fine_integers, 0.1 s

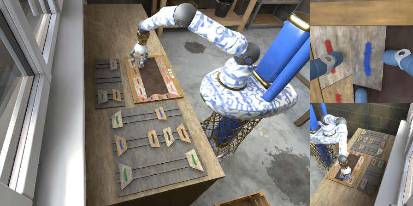R 479 -403 18, 9 -3 -100, -85 52 -9, 62, tips 0 -36 147, 34 20 147, -37 21 147. Base. Camera 702 587 781, -23 -61 -76, -96 25 10
47918,-40296,1761,-15103,26835,-1069,6235,0,-3578,14652,3368,1971,14674,-3707,2124,14693,0,0,0

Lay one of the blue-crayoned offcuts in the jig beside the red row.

47519,-40279,1735,-15090,26802,-1086,6051,0,-3630,14660,3168,1671,14774,-3724,2134,14608,5,11,0
